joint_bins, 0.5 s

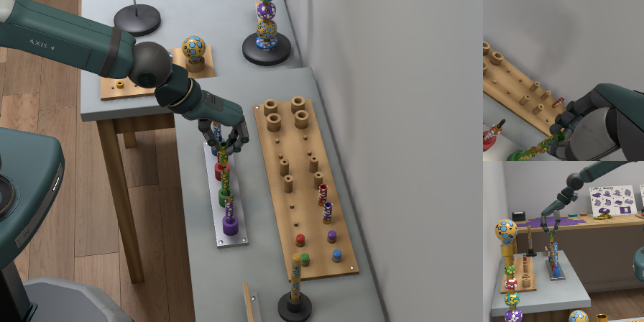R joints -16 -3 119 28 0, 505 142 159, 0 0 -100, 96 27 0, 7, tips 15 35 124, 24 56 125, 7 58 125. Torso joints 491. Base. Camera 835 -831 1210, -20 65 -73, 96 27 -2

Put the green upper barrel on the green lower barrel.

128 134 138 113 128 0 128 128 128 128 128 128 128 128 128 128 128 128 128
